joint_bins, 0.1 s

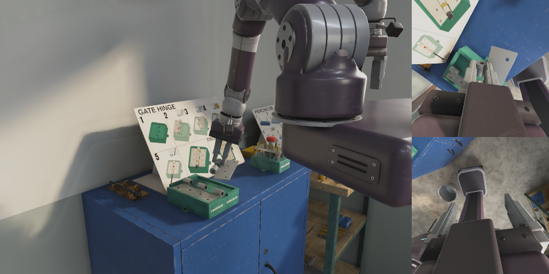R joints -8 -3 4 139 0 39 7, 292 -159 344, 1 0 -100, 1 -100 0, 94. L joints -12 49 26 77 -34 22 4, 536 137 109, 19 17 -97, -59 -76 -26, 19. Torso joints 914. Base. Camera -306 512 418, 90 -35 -25, -37 -93 -2

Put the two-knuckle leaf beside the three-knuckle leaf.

128 128 128 128 128 128 128 255 132 128 129 125 133 137 149 1 128 128 128 128
